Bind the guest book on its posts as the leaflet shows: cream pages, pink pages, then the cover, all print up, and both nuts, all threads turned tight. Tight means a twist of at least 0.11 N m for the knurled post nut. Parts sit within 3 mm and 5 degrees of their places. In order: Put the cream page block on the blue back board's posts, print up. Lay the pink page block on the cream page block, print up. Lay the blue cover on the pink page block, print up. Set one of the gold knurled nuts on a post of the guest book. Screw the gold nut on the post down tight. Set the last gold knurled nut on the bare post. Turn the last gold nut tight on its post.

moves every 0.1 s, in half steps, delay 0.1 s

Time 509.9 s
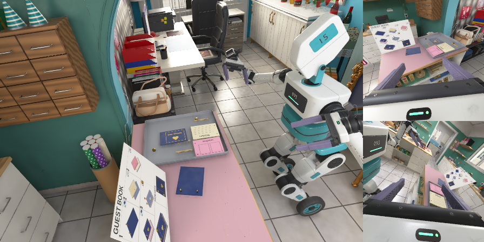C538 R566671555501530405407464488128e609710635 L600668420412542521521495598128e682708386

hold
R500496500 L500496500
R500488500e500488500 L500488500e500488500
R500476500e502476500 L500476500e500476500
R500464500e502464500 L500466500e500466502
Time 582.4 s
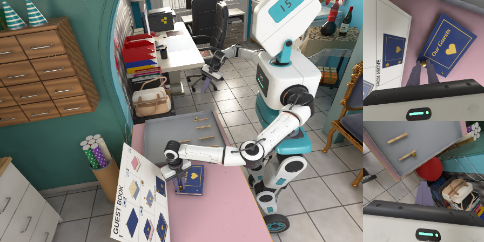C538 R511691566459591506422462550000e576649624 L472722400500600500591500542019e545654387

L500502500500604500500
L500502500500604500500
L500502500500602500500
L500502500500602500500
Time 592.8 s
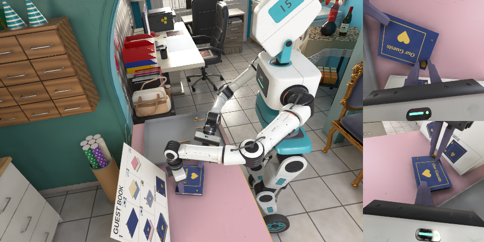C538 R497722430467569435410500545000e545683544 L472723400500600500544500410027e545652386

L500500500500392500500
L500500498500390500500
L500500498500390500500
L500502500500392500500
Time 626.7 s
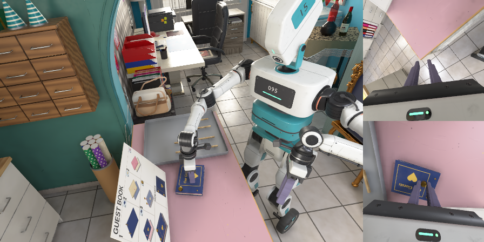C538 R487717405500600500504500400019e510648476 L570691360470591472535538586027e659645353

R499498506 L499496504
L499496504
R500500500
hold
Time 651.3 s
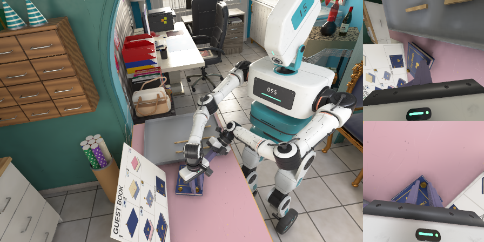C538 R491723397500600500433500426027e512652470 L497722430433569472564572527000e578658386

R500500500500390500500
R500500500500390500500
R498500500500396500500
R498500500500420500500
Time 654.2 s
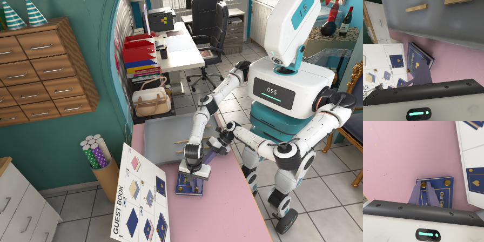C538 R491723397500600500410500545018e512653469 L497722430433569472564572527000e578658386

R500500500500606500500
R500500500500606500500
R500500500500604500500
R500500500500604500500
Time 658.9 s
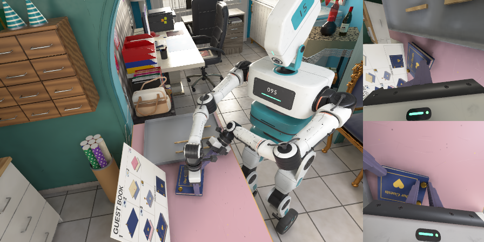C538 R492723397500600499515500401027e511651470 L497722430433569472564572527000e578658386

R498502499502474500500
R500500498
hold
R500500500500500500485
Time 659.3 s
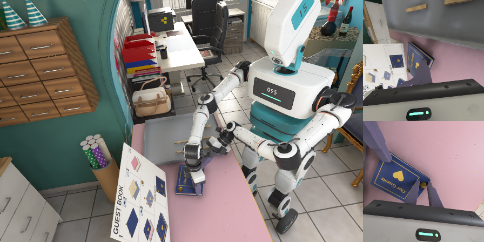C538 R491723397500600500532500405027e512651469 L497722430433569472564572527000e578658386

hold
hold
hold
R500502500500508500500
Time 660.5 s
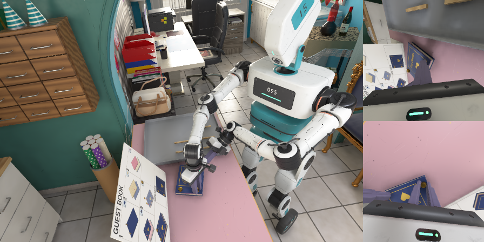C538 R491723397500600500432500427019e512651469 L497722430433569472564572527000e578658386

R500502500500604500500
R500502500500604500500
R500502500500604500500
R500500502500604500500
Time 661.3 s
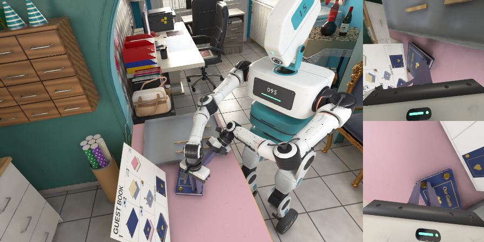C538 R491723397500600499428500569019e512654470 L497722430433569472564572527000e578658386

R500500500500604500500
R500500500500604500500
R500500500500606500500
R500500500500606500500
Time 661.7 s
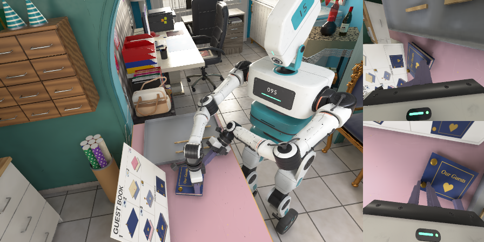C538 R491723397500600500507500600019e513654469 L497722430433569472564572527000e578658386

R500500500500604500500
R500500500500604500500
R500500500500604500500
R500500500500604500500e507512496
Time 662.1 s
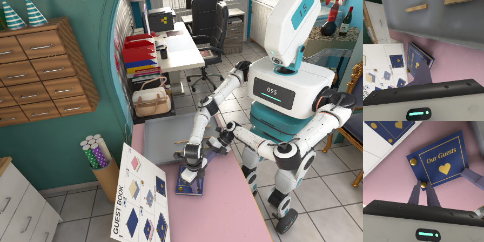C538 R491723397500600500576500565019e513655469 L497722430433569472564572527000e578658386

R500500500500602500500
R500500500500592500500
R500500498500558500500
R500500498500520500510
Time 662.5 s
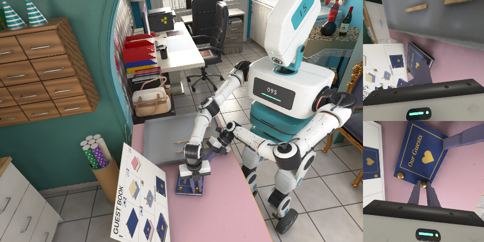C538 R491723397500600500600500506019e514657469 L497722430433569472564572527000e578658386

R500500498500502500508
hold
hold
hold
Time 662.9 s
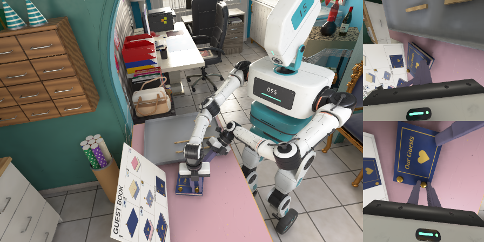C538 R491723397500600500600500497029e515657468 L497722430433569472564572527000e578658386

hold
hold
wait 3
R499502502
hold
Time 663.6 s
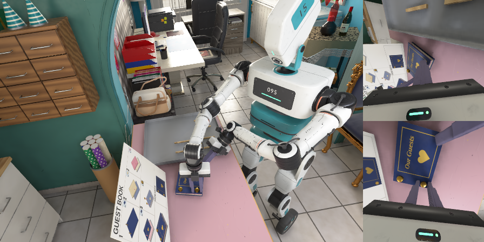C538 R491723397500600500600500497027e515657468 L497722430433569472564572527000e578658386

hold
hold
R500500500500460498500
R500500500500418498500
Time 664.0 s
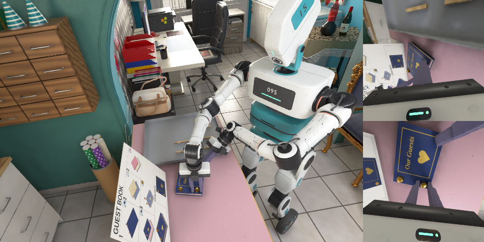C538 R491723397500600500600500501027e514657469 L497722430433569472564572527000e578658386

R498502499500398500500
R500502498500394500500
R500500498500392500500
R498500500498390500500
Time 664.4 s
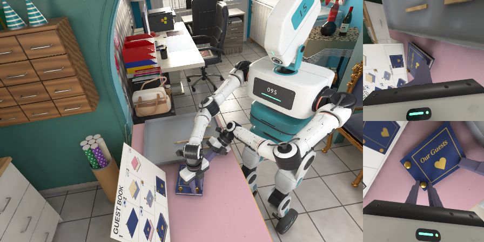C538 R491723397500600501564500577027e514655469 L497722430433569472564572527000e578658386

R500500500500390500500
R500500500500390500500
R500500498500390500500
R500502500500390500500
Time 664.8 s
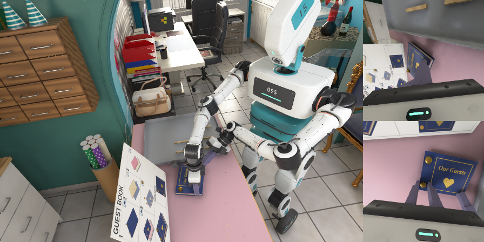C538 R491723398500600500497500600027e513654469 L497722430433569472564572527000e578658386

R500500500500390500500
R498500500500392498500
R498500500500392498500
R500500498500390500500
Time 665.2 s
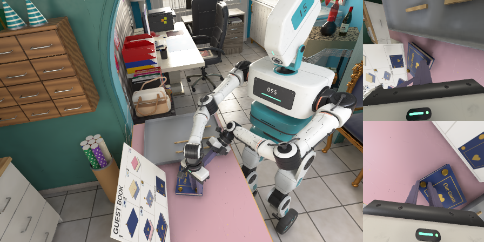C538 R491723398500600500425500566027e512653470 L497722430433569472564572527000e578658386

R500500498500390500500
R500502500500390500500
R500502500500390500500
R498500500500390500500
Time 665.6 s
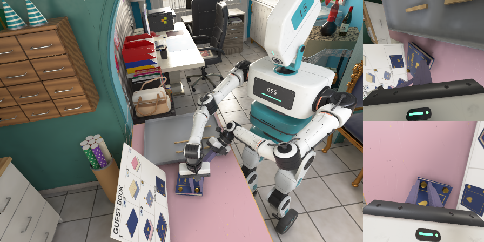C538 R491723397500600500402500479027e512652470 L497722430433569472564572527000e578658386

R500500500500392500500
R500500500500392500500
R500500500500390500500
R500500498500390500500
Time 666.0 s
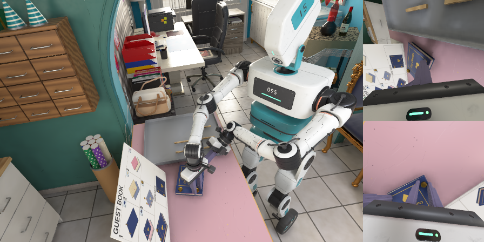C538 R491723397500600500440499420027e511651470 L497722430433569472564572527000e578658386

R498502500502390500500
R500502500502396500500e505504497
R500500500500418500500
R500502500500446500500
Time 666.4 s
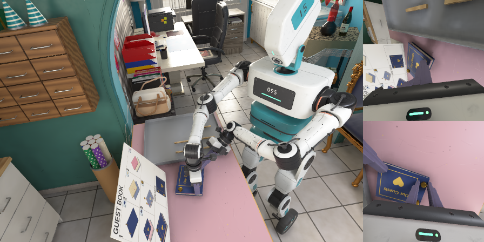C538 R492723397500600500514500401027e512651470 L497722430433569472564572527000e578658386

R498500500500474500500
hold
hold
R500502500500500500487
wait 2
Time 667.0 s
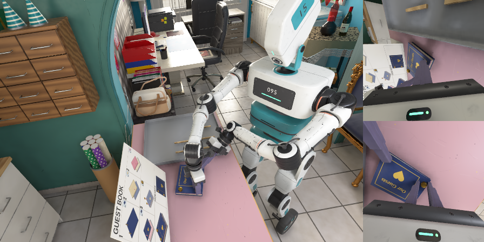C538 R491723397500600500532500405027e511651470 L497722430433569472564572527000e578658386

hold
hold
hold
R498500500502508500495
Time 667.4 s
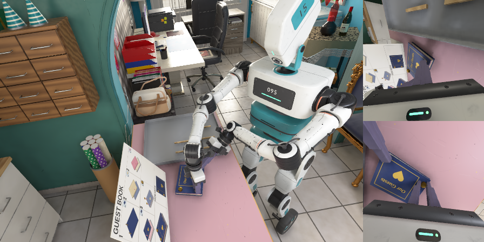C538 R491723397500600499532499405019e511651470 L497722430433569472564572527000e578658386

R498500500502542500500
R500500500500578500500
R500500500500596500500
R500500500500602500500
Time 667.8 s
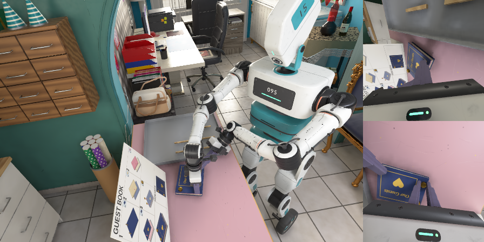C538 R491723397500600500483500401019e512651470 L497722430433569472564572527000e578658386

R498500500500604500500
R498500500500604500500
R498500500500606500500
R500500500500606500500
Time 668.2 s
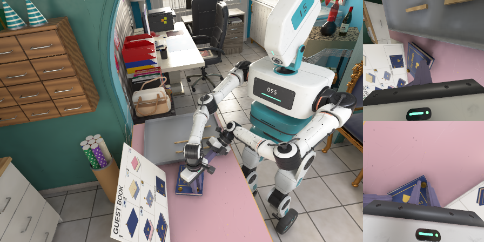C538 R491723397500600500425500434019e512652469 L497722430433569472564572527000e578658386

R500500500500606500500
R500500500500606500500
R500500500500606500500
R500500500500604500500
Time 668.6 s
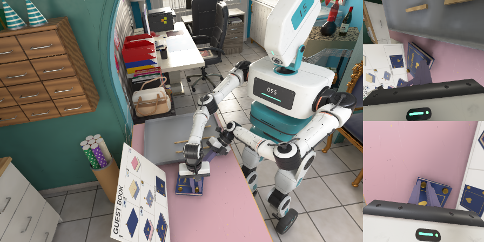C538 R491723397500600500400500508019e512652469 L497722430433569472564572527000e578658386

R500500500500604500500e502510501
R500500500500606500500
R500502500500606500500
R500502500500606500500
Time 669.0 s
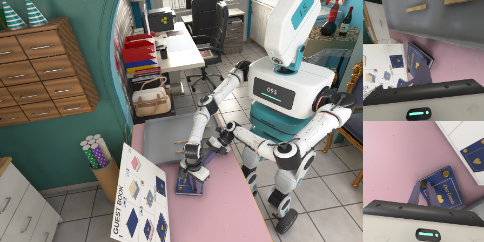C538 R491723397500600500443500582019e513654470 L497722430433569472564572527000e578658386

R500500500500604500500
R500500500500606500500
R498500500500606500500
R498502500500606500500
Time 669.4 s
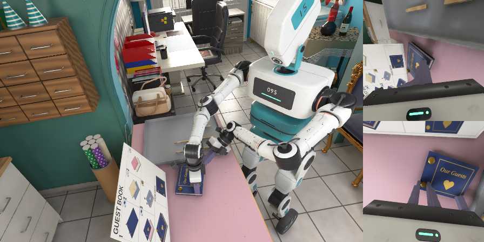C538 R492723397500600500507500600020e513654470 L497722430433569472564572527000e578658386

R498502500502606500500
R500502500502606500500
R500502500500606500500
R500500500500606500500
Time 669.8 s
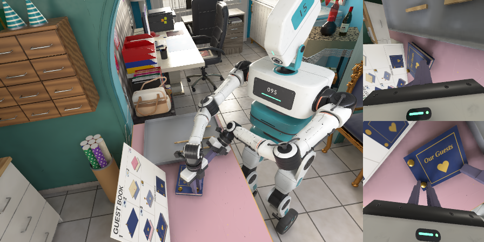C538 R491723397500600500582500557020e513655469 L497722430433569472564572527000e578658386

R500500500500602500500
R502500500500592500500
R500500500500558500500
R500500500500522498510
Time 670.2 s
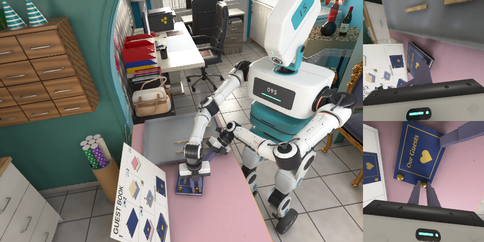C538 R491723397500600500600500498019e513656469 L497722430433569472564572527000e578658386

R500500500500504498508
hold
hold
hold
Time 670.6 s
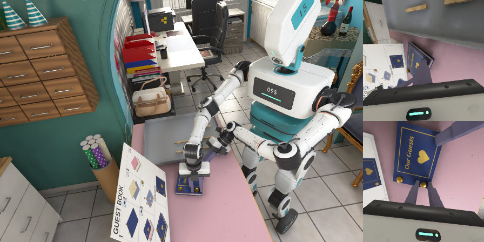C538 R491723398500600500600500497027e513656469 L497722430433569472564572527000e578658386

hold
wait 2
R500486500500494502500e500500498 L515492505
R500470500500486502500e496494501 L533476509501500498540
R502454501498476500500e487488507 L547456509501500498540
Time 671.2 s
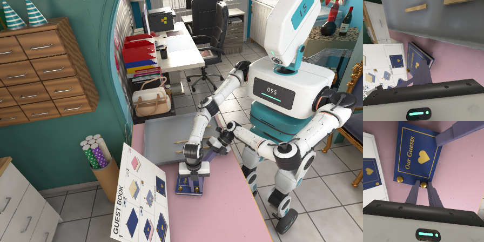C538 R491722398500600500600500498027e513656469 L498722431434570472564572527000e578658385

R501446506496470501540 L558452501503500495540
R501450514495470503540 L565454481506500492540
R505460519493470506540 L573460460509500488540
R508468525490470509540 L576464447510502483540
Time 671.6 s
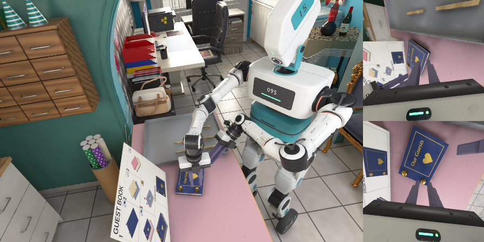C538 R492711399498600497598502518027e509654474 L510712430436572474566569529032e582653378

R509472529488470511540 L577466443512502483539
R507476531489472513540 L577466441512500483500
R507476529489472513524 L577468441512500481500
R507476531489472513500 L573468442510502481500
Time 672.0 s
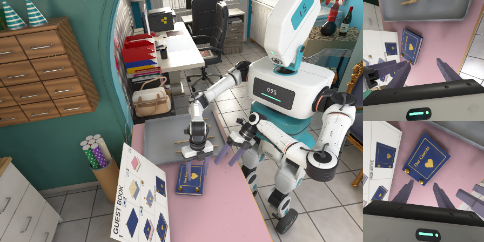C538 R493705405491599487591513539075e501657486 L527705418445581482574558534090e598647363

R507476531489472513500 L568470447510502483500
R509476531491472514500 L554476461507502488500
R509476529491474514500 L537484473506500492500
R507478529491476514500 L517492486
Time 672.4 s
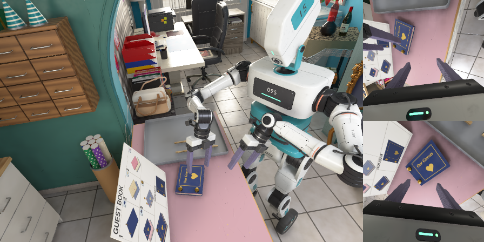C538 R495699411484596476579527556090e496658498 L541698407454588489581547536090e616642354

R506480527493478514500
R505484521494482512500 L500500500500500498500
R503488514498488509500
R501494506499494504500
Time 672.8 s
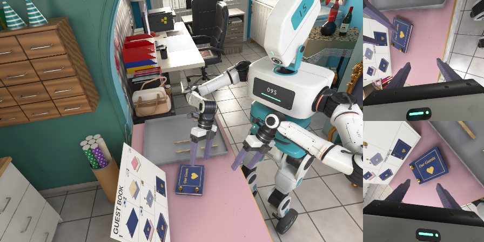C538 R497695417478592467565539565090e493658508 L543697406456589490582545537090e619641353

hold
hold
hold
hold
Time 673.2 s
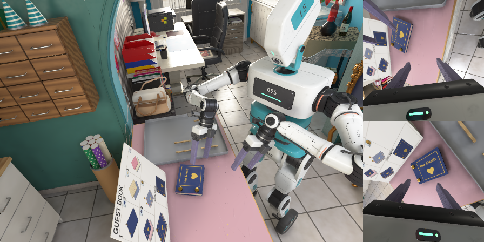C538 R497694418477591466562541567090e493658509 L543697406456589490582544537090e619641353

hold
hold
hold
hold
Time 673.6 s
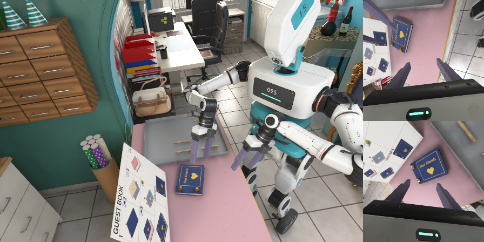C538 R497694418477591466562540567090e493658509 L543697406456589490582544537090e619641353

hold
hold
hold
hold
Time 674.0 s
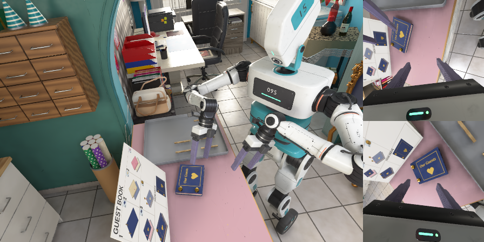C538 R497694418477591466562540567090e493658509 L543697406456589490582544537090e619641353

done
